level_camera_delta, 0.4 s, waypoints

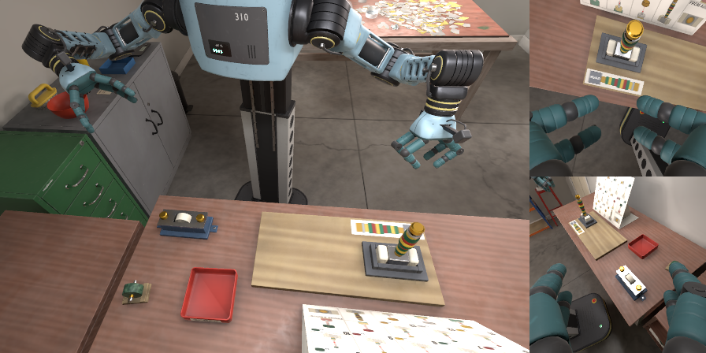R -414 391 568, 67 55 -50, -66 12 -74, 112, tips 19 -66 131, 19 66 131, -19 66 131, -19 -66 131. L 342 495 432, -5 95 -30, -99 -8 -10, 34, tips 19 25 109, 19 -26 110, -19 -25 109, -19 25 109. Base. Camera 775, -4 76 64, 100 6 0

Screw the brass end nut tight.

R500500501 L495502465508482492483t500490495i500514493m500514493r500486493 B500500500
